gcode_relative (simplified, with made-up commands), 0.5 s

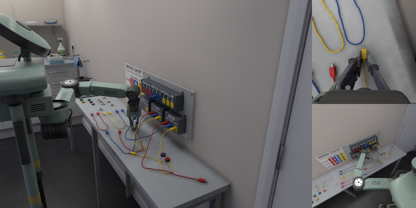R 671 215 23, 8 24 -97, 95 -31 0, 14. Base. Camera 212 -1123 678, 39 86 -34, 91 -41 1

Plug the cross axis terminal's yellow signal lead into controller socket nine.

G91 G1 X-4.6 Y3.1 Z53.9 A-0.8 B0.1 C-3.2 S0.0
